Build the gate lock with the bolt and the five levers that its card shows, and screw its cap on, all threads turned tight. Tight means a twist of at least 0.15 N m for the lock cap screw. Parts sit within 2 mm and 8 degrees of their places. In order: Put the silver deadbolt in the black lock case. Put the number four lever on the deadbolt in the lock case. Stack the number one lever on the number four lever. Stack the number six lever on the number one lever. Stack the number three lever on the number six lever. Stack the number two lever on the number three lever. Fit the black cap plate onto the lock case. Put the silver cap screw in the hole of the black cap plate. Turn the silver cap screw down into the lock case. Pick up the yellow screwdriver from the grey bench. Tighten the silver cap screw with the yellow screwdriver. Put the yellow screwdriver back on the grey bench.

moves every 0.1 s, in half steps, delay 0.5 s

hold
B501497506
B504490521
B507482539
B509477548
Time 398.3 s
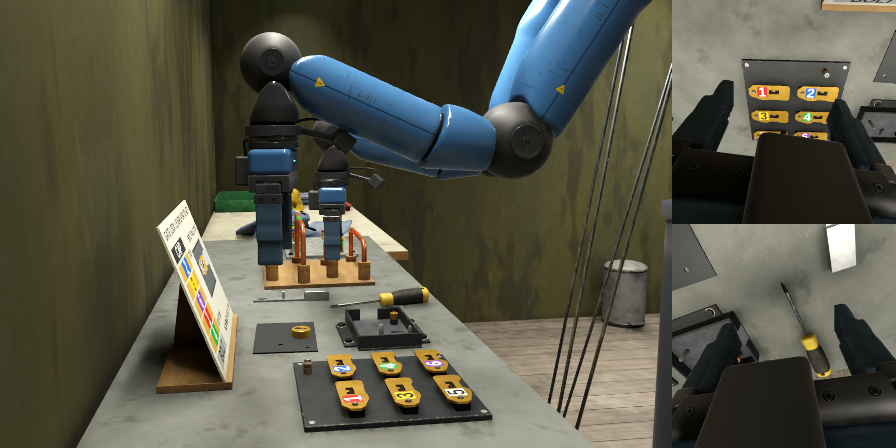C508 R501563566500600500505500600094e580514572 L483541453500600500505500600094e558506462

B509477547
B507482536
B504492518
hold
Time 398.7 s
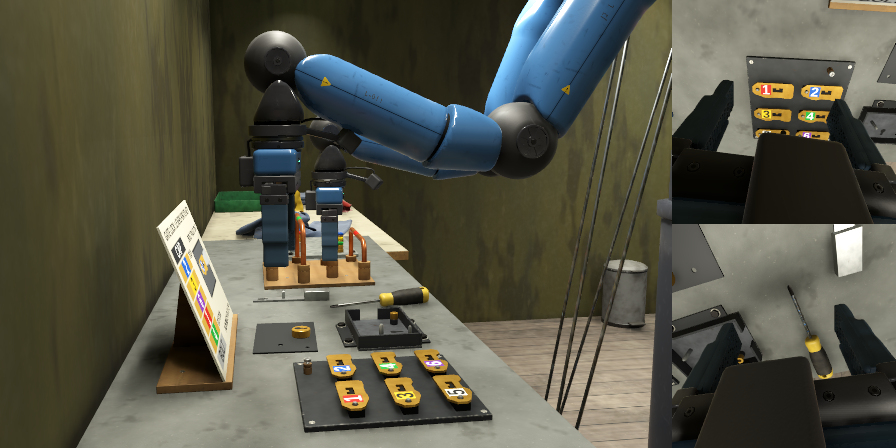C508 R497563562500600500499500600094e576514573 L486541448500600500499500600094e561506461

hold
hold
hold
hold
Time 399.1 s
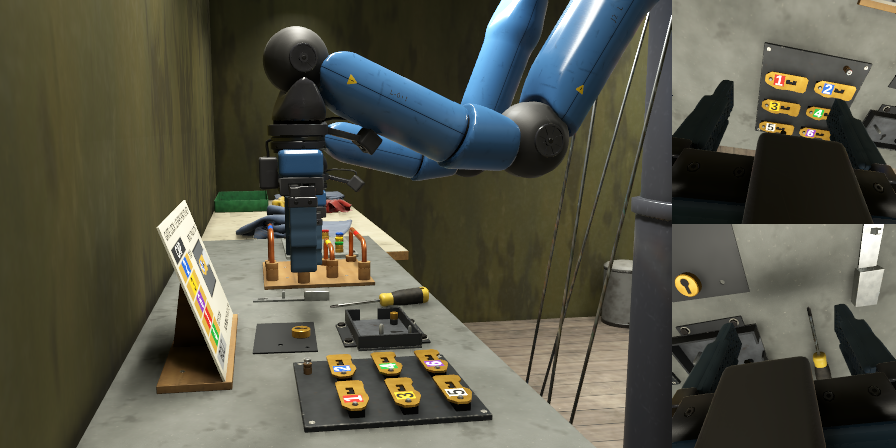C508 R490563557500600500488500599094e567514575 L491541442500600500488500599094e565506462

hold
hold
hold
hold
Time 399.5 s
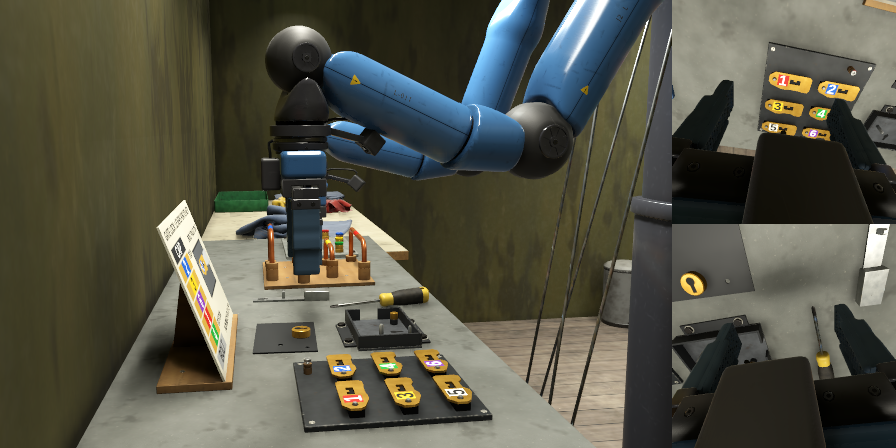C508 R491563554500600500488500599094e567514574 L492542440500600500488500599094e565506462

R501508513500500500494 L509510504500512500497
R499520537500502500479 L518522519500528500487
R498536567500504500500 L530540538500550500500
R496548590500504500464 L540558553500570500476
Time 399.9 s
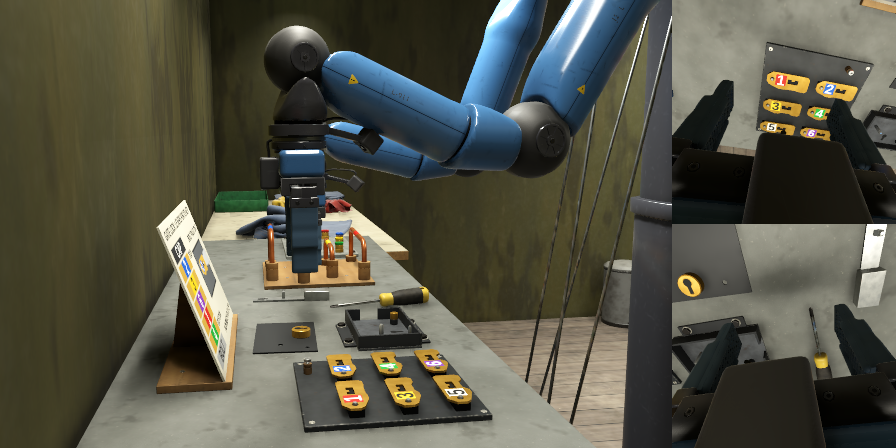C508 R490563556500600500488500599094e567514575 L491541442500600500488500599094e565506462

R498554598500506500500 L550570564500584500500
R497552594500506500485 L555576567500592500489
R499540572 L557580568500596500500
R497524545501502502500 L558580566502596500490
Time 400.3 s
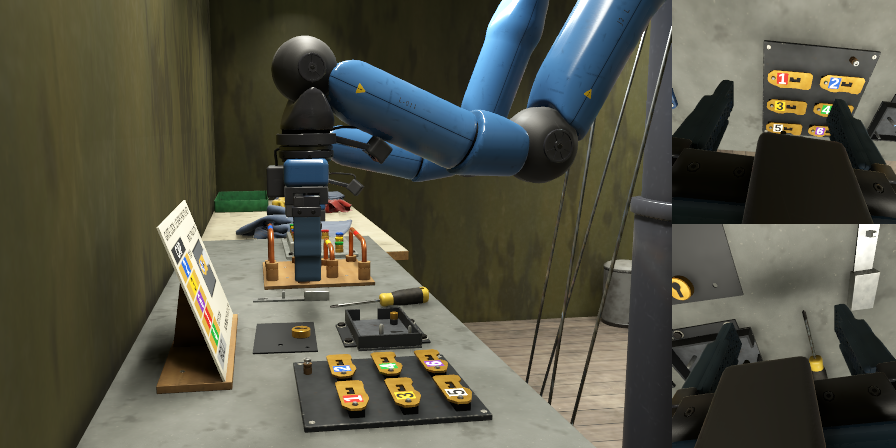C508 R490567563500600500489500599081e568515577 L495547445500600500510500600082e569509464

R499510520 L554574563502590500500
R500502506 L546566555500580500497
L534548539500558500500
L521528524502536500500
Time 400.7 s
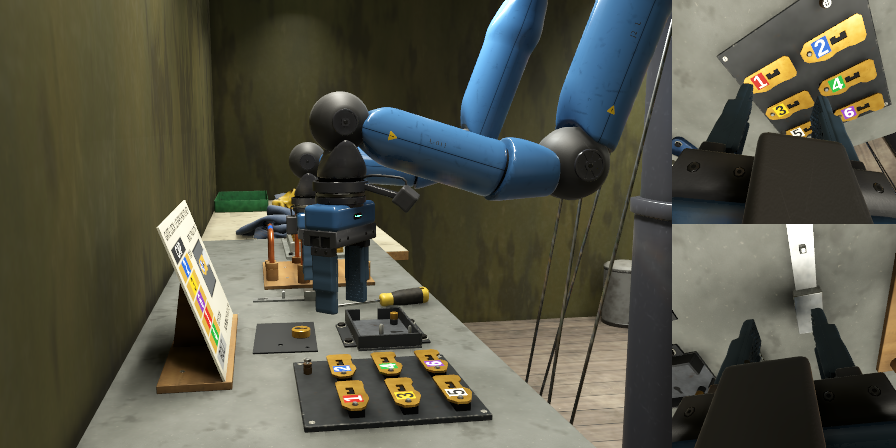C508 R489579584500600499493501600052e569515582 L508566462500600500577500564052e584516471

L509512513502516500500
L503504505500504500500
L500500500
hold
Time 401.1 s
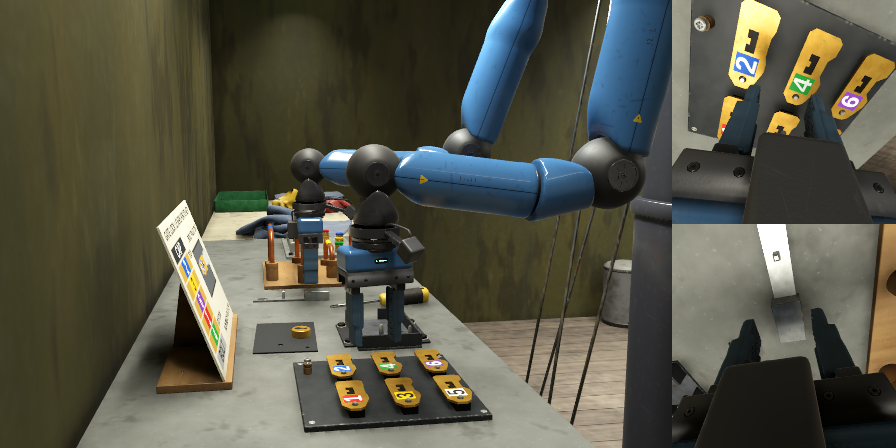C508 R489580586500600500493500600052e569515583 L517578472500600500599500517046e596518474

R500502500
R499510504
R497520505500500500495
R497528503
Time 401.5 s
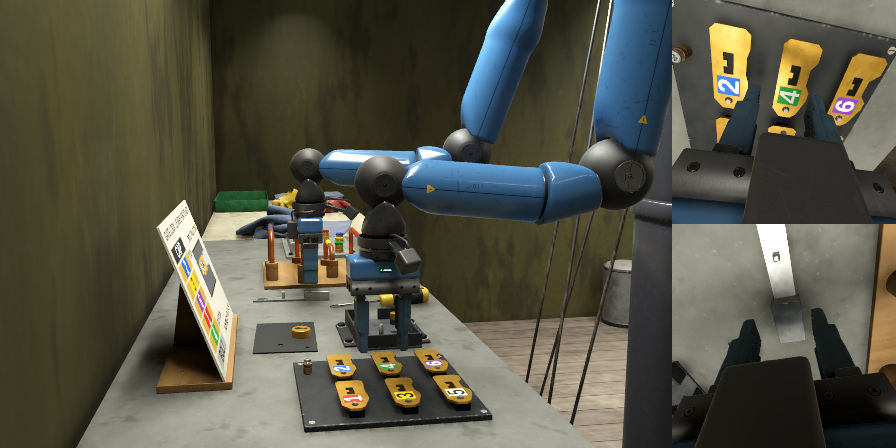C508 R489580586500600500493500600052e569515583 L517579473500600500599500512046e597519475

R500532502500500500491
R500530500
R500522500
R500512500
hold
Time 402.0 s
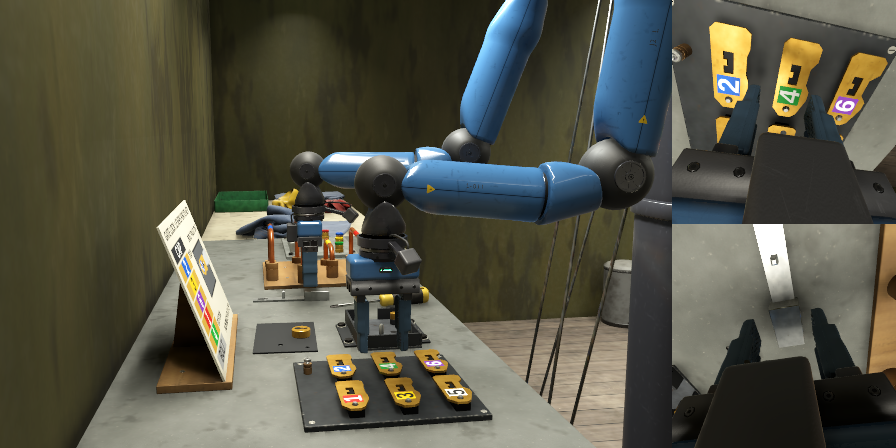C508 R488583586500600500493500600052e568515583 L518579473500600500599500512046e597519475

hold
R500498500500500500460
R500498500500500500460
R500500500500500500468
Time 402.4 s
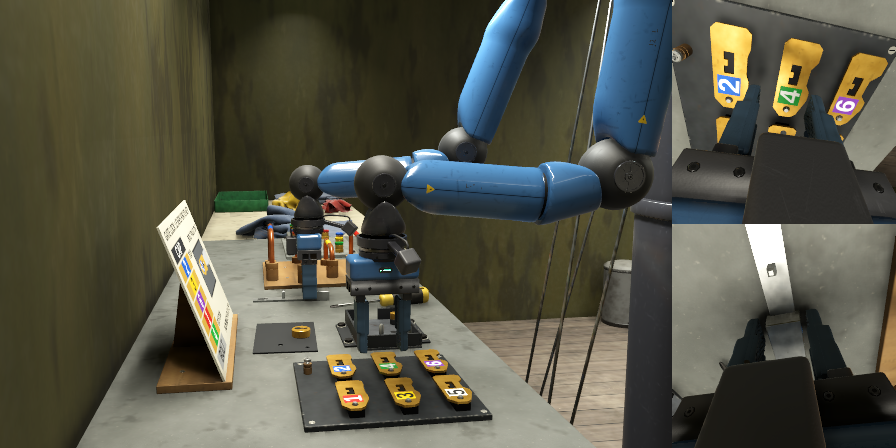C508 R488589586500600500493500600043e567514583 L517579473500600500599500512046e597519475

hold
hold
hold
R500480500
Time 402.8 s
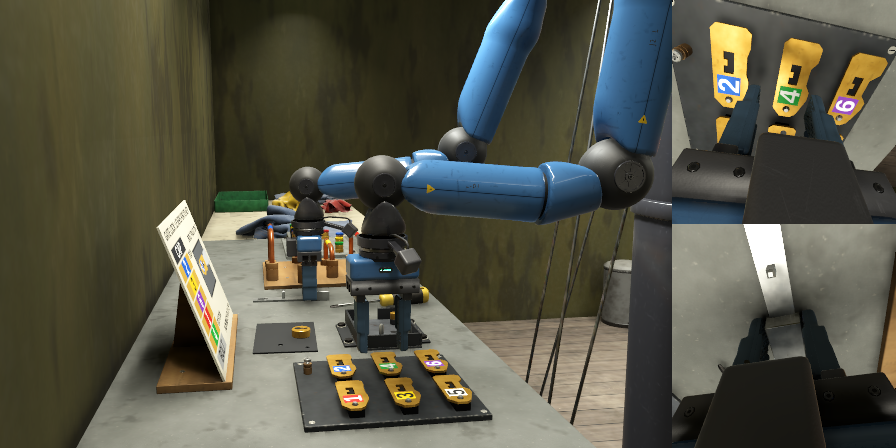C508 R488589586500600500493500600032e567514583 L517579473500600500599500512046e597519475

R500458498
R505440489500496500500
R514432477502486500500
R525452457503458503500
R535482434505428505500
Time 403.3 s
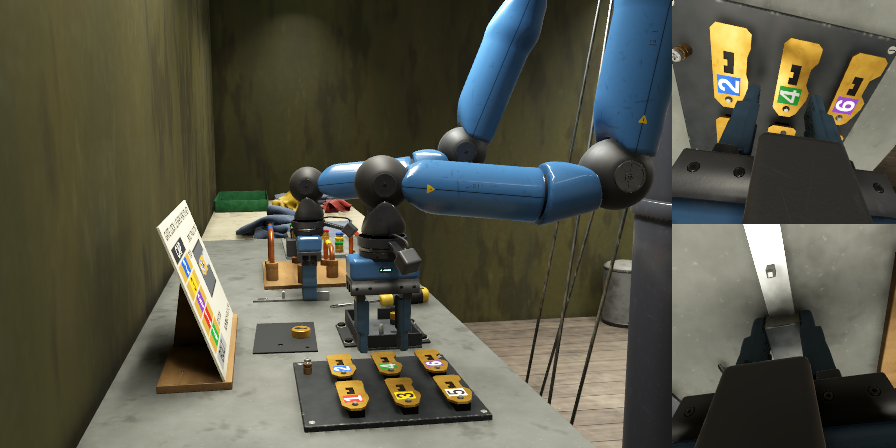C508 R488587586500600500493500600032e567514583 L517579473500600500599500512046e597519475

R543498420505416505500
R544500414505414505500
R546500413505412505500
R546500413504412507500
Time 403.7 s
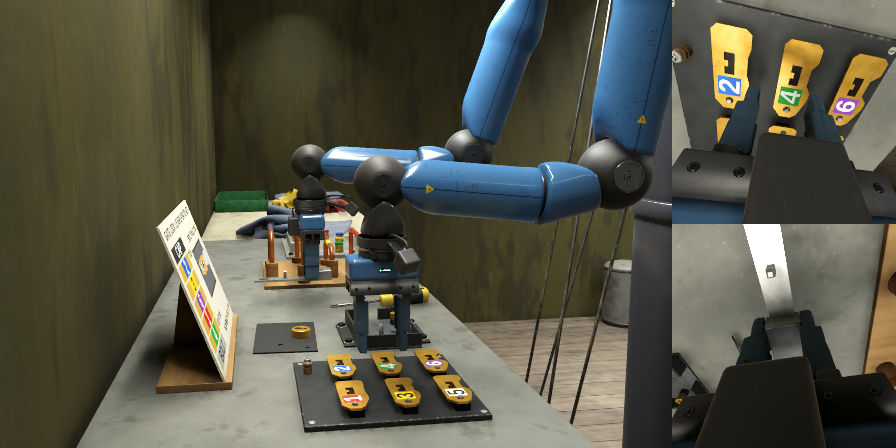C508 R491576581498600501478499597032e572516582 L517579473500600500599500512046e597519475

R546500413504414507500
R546500413505416505500
R540500423503424505500
R532500438501438502500
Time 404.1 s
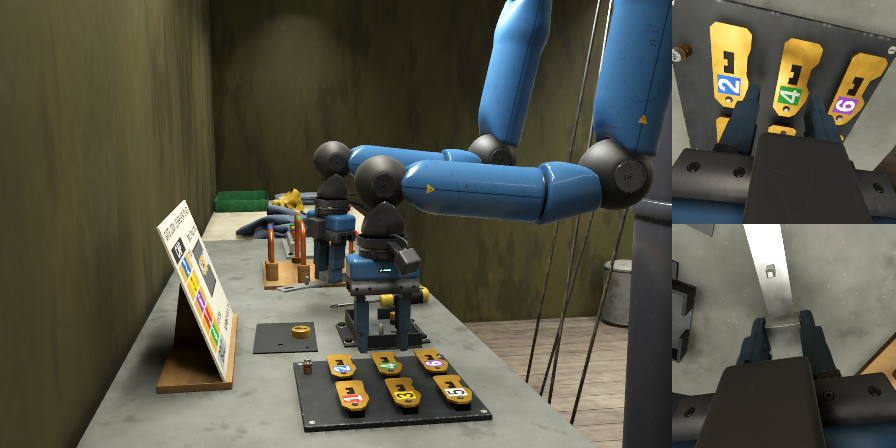C508 R502576560492600503418492556032e583518579 L517579473500600500599500512046e597519475

R520502462501462502500
R509506482500484502500
R503510495500494500500
R500510498
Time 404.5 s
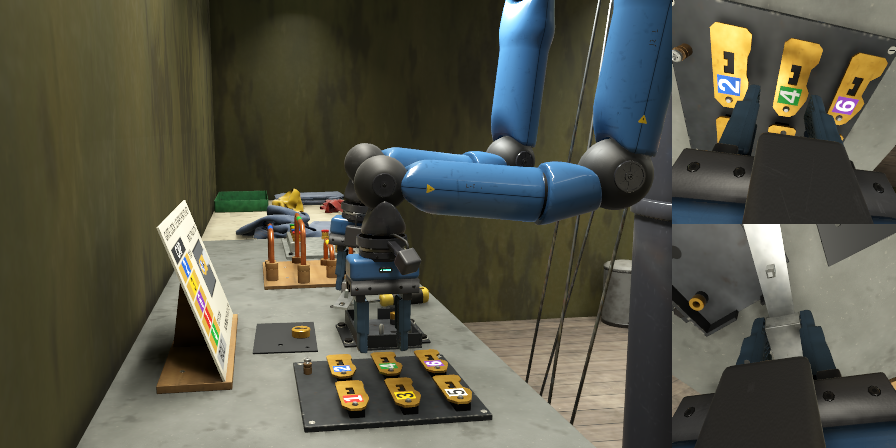C508 R511576544487599500401487505032e591519579 L518579473500600500599500512046e597519475

R500506500
hold
hold
hold
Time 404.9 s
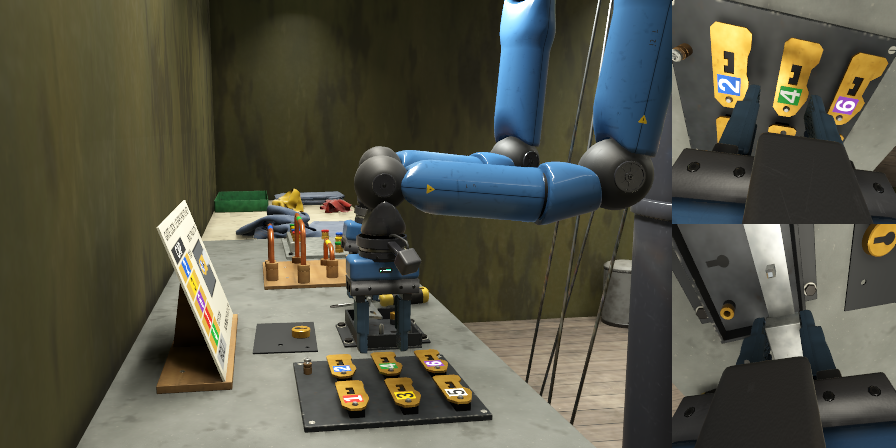C508 R514578539486599498402486486032e592519579 L517579473500600500599500512046e597519475

hold
hold
hold
hold
R508496502
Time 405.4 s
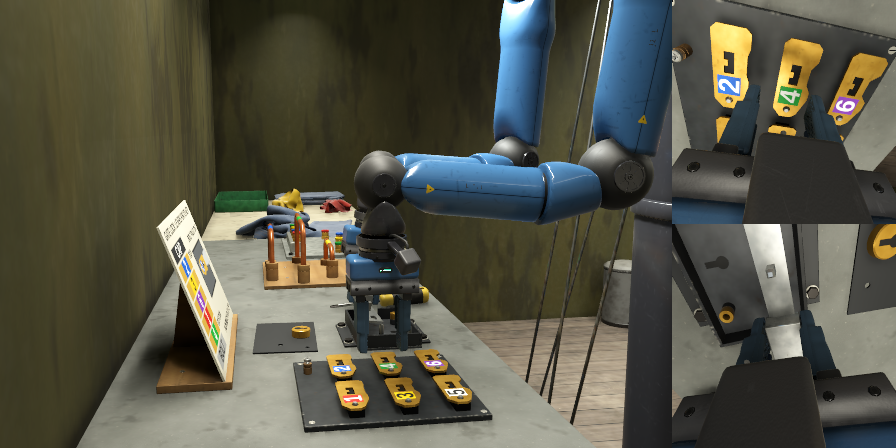C508 R514579539486599498402486486032e591519579 L517579473500600500599500512046e597519475

R514496503500502500500
R516498504
R516498504
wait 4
R500502500
